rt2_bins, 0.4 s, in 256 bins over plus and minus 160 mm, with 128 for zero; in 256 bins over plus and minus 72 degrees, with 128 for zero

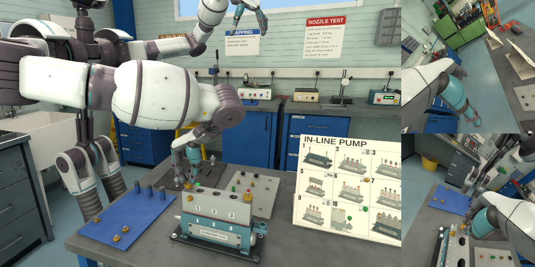R 599 -249 197, 0 1 -100, -95 32 0, 6, tips 21 44 153, 34 71 155, 9 71 154. L 637 372 631, -1 0 -100, -96 -27 1, 119, tips 21 14 152, 30 -130 154, 6 -130 154. Base. Camera 873 -817 540, -36 88 -32, 93 37 -3

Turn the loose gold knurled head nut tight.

0 128 127 123 128 128 128 242 128 128 128 128 128 128 128 128 128 128 128 128 128 128 128 0 128 128 128 128 128 128 128 128 128 128 128 128
